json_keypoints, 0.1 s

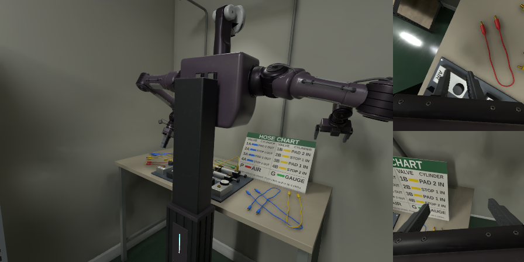R 479 -378 1169, 68 18 -71, 26 -97 0, 110. L 204 516 1010, -37 13 -92, 88 38 -30, 30. Base. Camera -677 -467 1339, 77 62 -16, 63 -78 4
{"right": {"points": [396.7, -399.8, 1254.1, 461.9, -314.9, 1169.5, 495.7, -440.4, 1169.4]}, "left": {"points": [248.4, 500.1, 1120.4, 225.7, 525.1, 1002.6, 182.2, 506.4, 1017.5]}, "base": [0.0, 0.0, 0.000]}

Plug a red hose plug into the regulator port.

{"right": {"points": [396.5, -399.6, 1254.3, 461.8, -314.6, 1169.8, 495.5, -440.2, 1169.6]}, "left": {"points": [250.2, 546.1, 1110.1, 228.2, 588.3, 997.2, 188.2, 560.1, 1005.4]}, "base": [0.0, 0.1, 0.000]}
